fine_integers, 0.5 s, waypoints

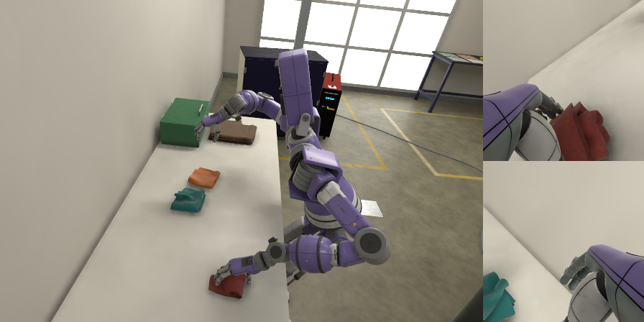R 484 -171 283, 17 5 -98, 95 25 18, 60, tips 15 10 124, 21 84 125, 4 84 125, -12 85 122. L 299 392 30, 21 2 -98, -97 -8 -21, 96, tips 15 13 123, 21 -104 125, 4 -106 126, -13 -106 122. Base. Camera 322 1086 991, -1 -84 -54, -99 -5 9
48368,-17063,28251,18432,23985,2142,5976,1485,953,12443,2085,8429,12527,372,8429,12528,-1249,8532,12163,29896,39231,3030,-21919,20190,-2119,9600,1498,1257,12282,2123,-10435,12470,399,-10641,12560,-1276,-10642,12203,0,0,0

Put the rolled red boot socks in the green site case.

48397,-17076,28281,18431,23985,2142,5990,1497,901,12442,2084,8449,12528,370,8411,12525,-1251,8514,12162,29936,39219,2804,-22123,20365,-1766,8669,1497,348,12408,2116,-9565,12548,402,-9949,12557,-1269,-9913,12111,0,28,0
